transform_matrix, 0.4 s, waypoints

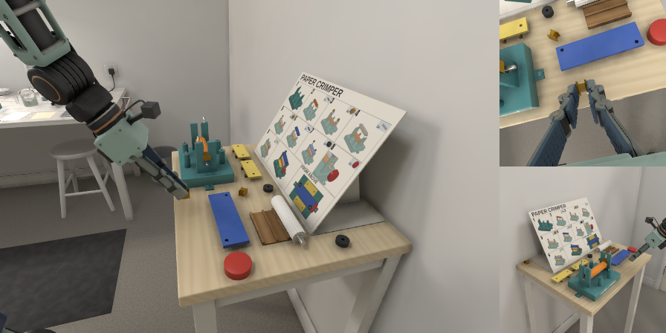R 522 165 78, 54 -1 -84, -2 -100 0, 16. Base. Camera 536 -332 399, 25 84 -49, 96 -28 2
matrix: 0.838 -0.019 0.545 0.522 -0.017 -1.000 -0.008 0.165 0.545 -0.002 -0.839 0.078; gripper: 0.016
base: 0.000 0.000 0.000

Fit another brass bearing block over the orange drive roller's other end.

matrix: 0.839 -0.020 0.544 0.543 -0.017 -1.000 -0.011 0.305 0.544 0.000 -0.839 0.161; gripper: 0.011
